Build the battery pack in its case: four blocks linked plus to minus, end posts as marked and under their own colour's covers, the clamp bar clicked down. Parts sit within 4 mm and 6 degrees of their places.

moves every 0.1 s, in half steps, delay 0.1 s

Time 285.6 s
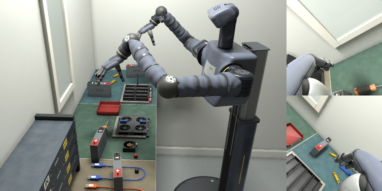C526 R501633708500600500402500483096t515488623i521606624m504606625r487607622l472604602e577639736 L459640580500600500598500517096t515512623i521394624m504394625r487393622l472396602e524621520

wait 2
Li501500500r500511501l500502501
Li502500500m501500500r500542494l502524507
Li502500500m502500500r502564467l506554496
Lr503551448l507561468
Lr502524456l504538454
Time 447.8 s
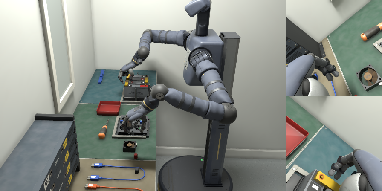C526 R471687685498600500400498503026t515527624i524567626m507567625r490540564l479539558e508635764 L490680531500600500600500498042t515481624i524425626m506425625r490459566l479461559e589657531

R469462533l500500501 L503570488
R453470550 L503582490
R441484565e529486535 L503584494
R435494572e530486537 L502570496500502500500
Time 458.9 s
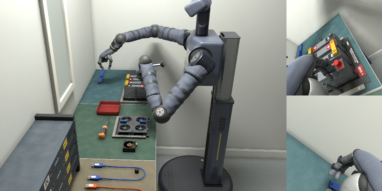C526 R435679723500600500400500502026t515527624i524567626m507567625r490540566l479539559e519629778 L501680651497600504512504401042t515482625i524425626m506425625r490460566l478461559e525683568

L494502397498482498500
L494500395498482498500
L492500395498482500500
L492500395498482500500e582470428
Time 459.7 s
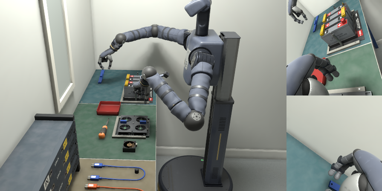C526 R435679723500600500400500502026t515527624i524567626m507567625r490540566l479539559e519629778 L499680604498600502539503408042t515482625i524425626m506425625r490460566l478461559e561669536

L494500395498482500500e566490484
L494500395498482498500e555502495
L492500395498482498500
L492500395498482498500
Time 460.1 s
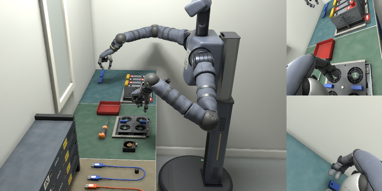C526 R435679723500600500400500502026t515527624i524567626m507567625r490540566l479539559e519629778 L497680581498600502551502414042t515482625i524425626m506425625r490460566l478461559e574669535

L492502395498482500500
L492502395498482500500
L493500393498480498500
L493500393498480498500
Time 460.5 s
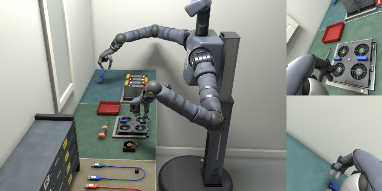C526 R435679723500600500400500502026t515527624i524567626m507567625r490540566l479539559e519629778 L496680560498600501561502421042t515482625i524425626m506425625r490460566l478461559e578670535

L492502395498482498500
L494502395498482498500
L494500395498480500500
L492500395498480500500
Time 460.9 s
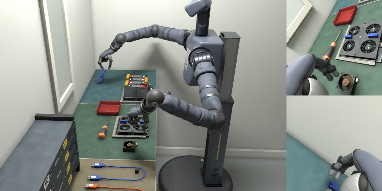C526 R435679723500600500400500502026t515527624i524567626m507567625r490540566l479539559e519629778 L495681533499600501574501432042t515482625i524425626m506425625r490460566l478461559e578667534

L492508395498482498500
L492518397500482498500
L493540409500484500500
L496564423498486500500
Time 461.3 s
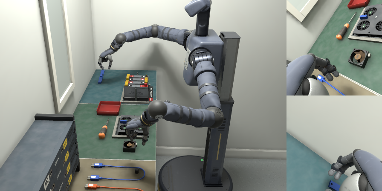C526 R435679723500600500400500502026t515527624i524567626m507567625r490540566l479539559e519629778 L493683513500600501581501441042t515482625i524425626m506425625r490460566l478461559e575663532

L497582445498490500500
L497588470498494500500e497516508
L497576488
L500552498
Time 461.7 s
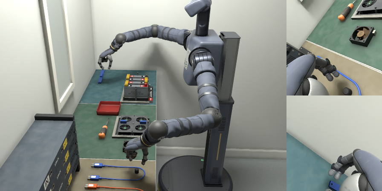C526 R435679723500600500400500502026t515527624i524567626m507567625r490540566l479539559e519629778 L493701503500600501585500447042t515482625i524425626m506425625r490460566l478461559e574664532

L500528502
hold
hold
L500512502t500497500i500503500m500502500
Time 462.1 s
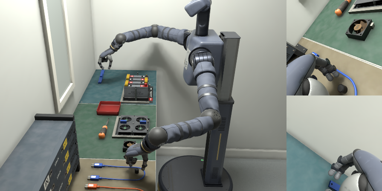C526 R435679723500600500400500502026t515527624i524567626m507567625r490540566l479539559e519629778 L493706503500600500585500447042t515482625i524425626m506425625r490460566l478461559e573667534

L498524502t500494500i500506500m500505500
L498526502
L498522500t500495500i500506500m500505500
L500514500t500495500i500506500m500504500
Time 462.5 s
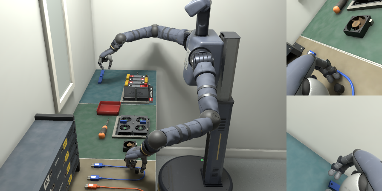C526 R434679723500600500400500502026t515527624i524567626m507567625r490540566l479539559e519629778 L492711503500600500585500447032t515477625i524430626m506429625r490460566l478461559e573668534

L500504500t500495500i500506500m500504500
Lt500495500i500506500m500505500
Lt500495500i500506500m500504500
Lt500495500i500506500m500505500
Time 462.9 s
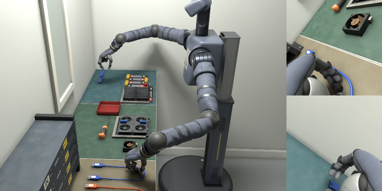C526 R435679723500600500400500502026t515527624i524567626m507567625r490540566l479539559e519629778 L492712503500600500585500447020t515471625i524438626m506435625r490460566l478461559e573669535

Lt500495500i500506500m500505500
Lt500495500i500506500m500505500
Lt500499499i500501499m500505500
Lt500497499i499503499m500501500
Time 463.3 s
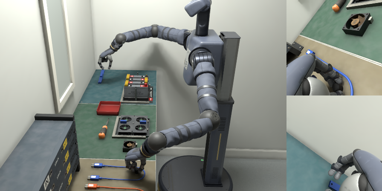C526 R435679723500600500400500502026t515527624i524567626m507567625r490540566l479539559e519629778 L492712503500600500585500447012t515468625i525443626m506440625r490460566l478461559e573669535

Lt501492498i499505499m500501499r500500499l501500499
L500496500t501488497i499506498m500502498r500500497l501500497
L500480500t501490497m500503498
L500456500t502490497i498506497m500505498r500500497l501500497
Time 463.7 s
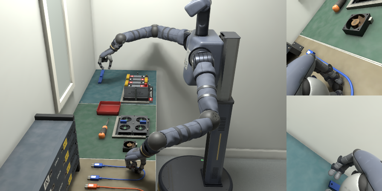C526 R434679723500600500400500502026t515527624i524567626m507567625r490540566l479539559e519629778 L492710503500600500585500447009t514466624i525444626m506440625r490460564l479461557e573668534

L500428502i498506498r500500497l501500497
L501408510500502500500r500500497
L501402526500504500500i499507498r500500497l500500498
L504406545500506500500t502490497r500500497l500500498
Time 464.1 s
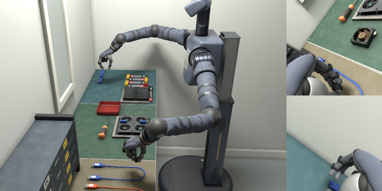C526 R435679723500600500400500502026t515527624i524567626m507567625r490540566l479539559e519629778 L492694505500600500584500446009t514466624i524443626m506440625r491460561l480461554e573664532

L505426569500510498500t502489497
L505450591502512498500t502488497i498508498m500506498r500499498l500499498
L506474603502514500500e515518508
L507492607502516500500
